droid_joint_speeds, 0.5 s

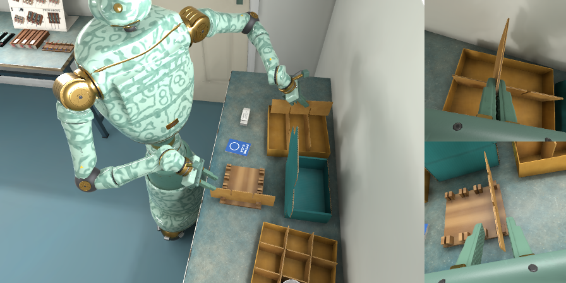R joints 19 28 -54 118 28 -69 -132, 409 -31 139, 59 44 -67, 59 -81 -1, 33. L joints -2 69 -17 113 41 -79 -76, 424 510 171, 52 43 -74, 64 -77 0, 2. Torso joints 435. Base. Camera 832 -346 1123, -47 36 -81, 68 73 -6

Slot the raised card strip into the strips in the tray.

[0.00, 0.00, 0.00, 0.00, 0.00, 0.00, 0.00, 0.70, 0.01, -0.05, -0.04, -0.05, -0.07, 0.04, -0.02, 1.00, 0.000, 0.000, 0.000, 0.000]
